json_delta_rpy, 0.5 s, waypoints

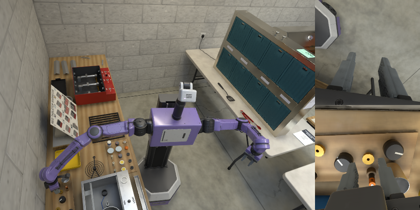R 324 -779 83, 0 0 -100, -92 -39 0, 36. L 340 460 316, 0 0 -100, 82 57 0, 40. Base. Camera 907 -389 1444, -69 19 -70, 14 98 14

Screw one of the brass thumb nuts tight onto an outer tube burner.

{"right": {"position": {"x": -3.4, "y": 10.5, "z": -37.0}, "rotation": {"roll": -0.1, "pitch": -0.1, "yaw": 0.2}}, "left": {"position": {"x": -0.3, "y": 0.2, "z": 0.0}}}
